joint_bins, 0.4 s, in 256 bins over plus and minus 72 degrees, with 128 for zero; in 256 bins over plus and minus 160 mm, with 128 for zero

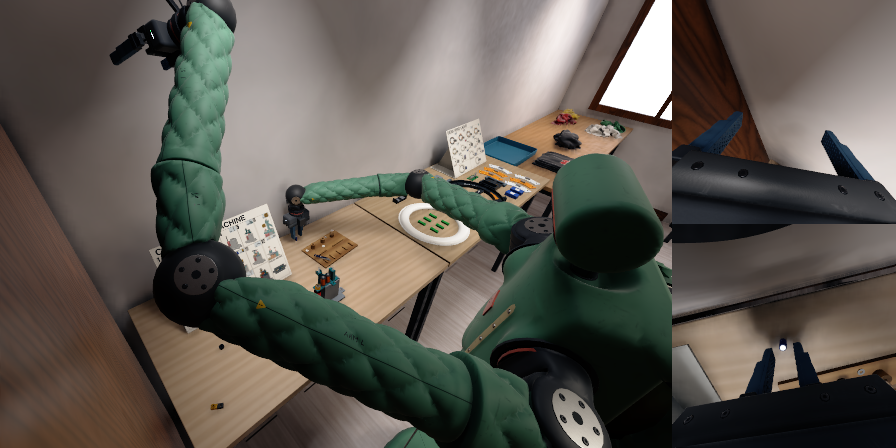R joints 74 45 -84 77 -100 82 -128, 915 -369 35, 0 0 -100, -34 -94 0, 27. L joints 109 18 -67 71 42 -90 37, 1008 76 789, 87 18 -47, 7 -97 -24, 110. Torso joints 747. Base. Camera 297 570 950, 33 -73 -60, -89 -46 6

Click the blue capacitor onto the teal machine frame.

127 127 128 127 127 126 128 62 128 128 128 128 128 128 128 255 128 128 128 128
